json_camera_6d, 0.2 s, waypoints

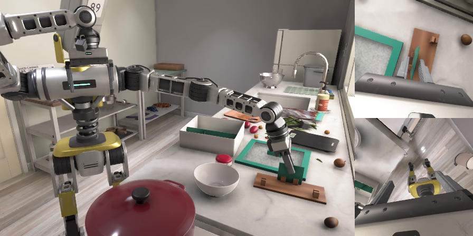R -275 -101 788, 0 94 33, -93 12 -34, 110. L 392 172 841, 39 91 13, -42 30 -85, 25. Base. Camera 504, 0 -95 -33
{"right": {"position": [-0.275, -0.101, 0.788], "rotation": [0.366, 0.303, -0.880, -0.931, 0.123, -0.345], "gripper": 0.110}, "left": {"position": [0.392, 0.172, 0.841], "rotation": [0.819, -0.274, -0.505, -0.424, 0.305, -0.853], "gripper": 0.025}, "base": [0.000, 0.000, 0.000]}

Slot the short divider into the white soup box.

{"right": {"position": [-0.275, -0.101, 0.788], "rotation": [0.366, 0.303, -0.880, -0.931, 0.123, -0.345], "gripper": 0.110}, "left": {"position": [0.395, 0.177, 0.841], "rotation": [0.817, -0.277, -0.505, -0.425, 0.301, -0.853], "gripper": 0.025}, "base": [0.000, 0.000, 0.000]}
